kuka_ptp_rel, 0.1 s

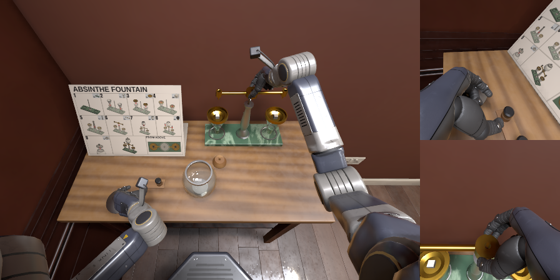R joints 21 50 -36 78 23 -76 47, 661 -152 271, 14 38 -91, 94 -34 0, 37, tips 15 20 124, 24 71 126, 6 72 126, -10 43 56, -22 42 51. L joints -55 -29 17 107 -48 -80 155, 373 263 76, 71 0 -71, 0 -100 0, 26, tips 15 -18 124, 15 -75 126, 6 -44 74, -10 -40 66, -22 -39 60. Torso joints 702. Base. Head 0 54. Camera 107 0 733, 59 0 -81, 0 -100 0

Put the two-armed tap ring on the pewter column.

R: PTP_REL {A1 -0.11, A2 0.05, A3 -0.15, A4 -0.39, A5 -0.02, A6 0.03, A7 -0.32}
R: GRIP(21.6)
L: GRIP(25.8)
